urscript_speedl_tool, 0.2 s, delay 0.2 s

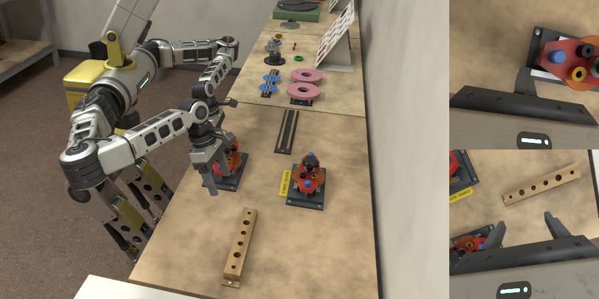R -6 687 871, 31 94 -12, -36 0 -93, 80. L -1 802 1238, 33 94 -7, -24 1 -97, 0. Base. Camera 1639, 1 56 83, 100 -1 0

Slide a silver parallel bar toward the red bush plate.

speedl(in_tool([0.000, 0.000, 0.000, 0.00, 0.00, 0.00]), a=5) # right
rq_move(69) # right
speedl(in_tool([0.000, 0.047, 0.001, 0.00, 0.00, 0.00]), a=5) # left
rq_move(255) # left
set_base([0.000, 0.000, 0.00])
